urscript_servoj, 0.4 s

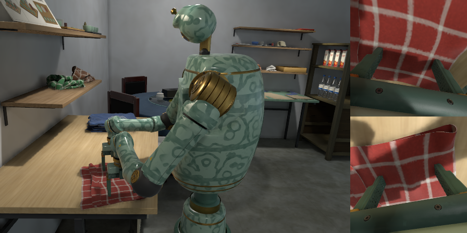R joints 23 29 -34 98 75 -119 -33, 410 -227 814, 0 1 -100, -95 -31 -1, 90. L joints 36 7 -68 92 73 -120 39, 339 -13 814, 0 0 -100, -95 -32 0, 89. Torso joints 390. Base. Camera 179 956 1397, -4 -96 -26, -100 3 5
servoj([0.4050, 0.5095, -0.6019, 1.7181, 1.3104, -2.0744, -0.5795]) # right
rq_move(47) # right
servoj([0.6323, 0.1201, -1.1946, 1.6131, 1.2707, -2.0984, 0.6830]) # left
rq_move(48) # left
set_torso([0.390])
set_base([0.000, 0.000, 0.0000])

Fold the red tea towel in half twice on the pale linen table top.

servoj([0.4820, 0.4859, -0.6375, 1.6197, 1.2944, -2.0247, -0.8390]) # right
servoj([0.5805, 0.0734, -1.1991, 1.6231, 1.2305, -2.1383, 0.9438]) # left
rq_move(47) # left
set_base([0.000, 0.000, -0.0001])
